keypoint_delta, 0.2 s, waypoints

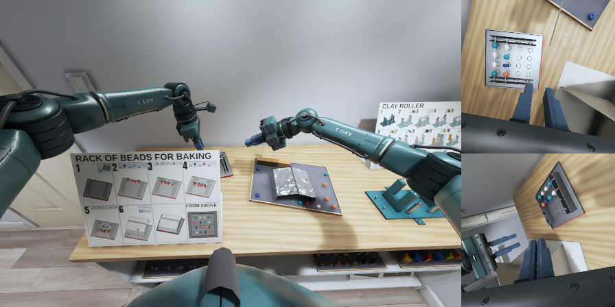R 68 374 492, -81 55 20, 55 83 -9, 1. L -112 388 483, 21 98 3, 12 0 -99, 18. Base. Camera 571, 0 65 76, 100 0 0

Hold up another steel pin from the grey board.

R491519492487472494477467495 L500500500 B500500500
